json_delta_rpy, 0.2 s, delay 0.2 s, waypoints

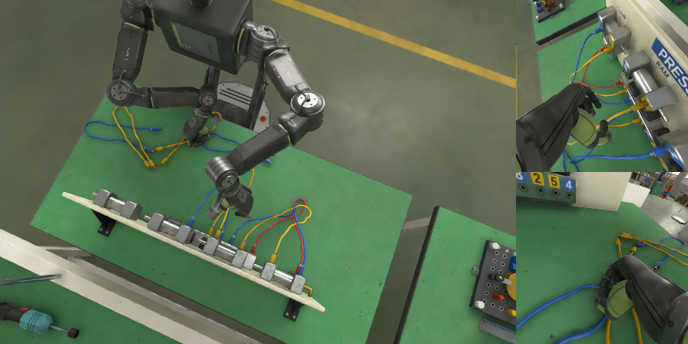R 354 89 846, 21 28 -93, 79 -61 0, 0, tips 18 36 106, 19 51 108, 7 44 68, -10 40 60, -21 40 55. L 572 333 1085, 29 -34 -90, 5 -93 37, 15, tips 17 -26 106, 17 -68 107, 6 -44 74, -10 -40 66, -22 -39 60. Base. Camera 653 462 2110, -22 -9 -97, -39 92 0

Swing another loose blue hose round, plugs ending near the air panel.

{"right": {"position": {"x": 0.8, "y": -1.8, "z": 0.0}, "rotation": {"roll": 0.0, "pitch": 0.5, "yaw": -0.4}, "thumb": {"thumb_x": 3.0, "thumb_y": 25.0, "thumb_z": -16.9}, "index": {"index_x": 5.1, "index_y": -20.6, "index_z": -18.5}, "middle": {"middle_x": 0.1, "middle_y": 0.1, "middle_z": -4.9}, "ring": {"ring_x": 0.0, "ring_y": 1.1, "ring_z": -3.8}, "little": {"little_x": 0.1, "little_y": 1.8, "little_z": -3.4}}, "left": {"position": {"x": 0.8, "y": 0.5, "z": -0.5}, "rotation": {"roll": 0.3, "pitch": 0.1, "yaw": -0.4}, "thumb": {"thumb_x": -0.1, "thumb_y": 0.0, "thumb_z": -0.1}, "index": {"index_x": 0.0, "index_y": -1.4, "index_z": 0.0}, "middle": {"middle_x": 0.0, "middle_y": 0.0, "middle_z": -0.7}, "ring": {"ring_x": -0.1, "ring_y": 0.0, "ring_z": -0.2}, "little": {"little_x": 0.7, "little_y": -1.0, "little_z": -1.1}}, "base": {"forward": 0.4, "left": 0.0, "turn_left": -0.1}}
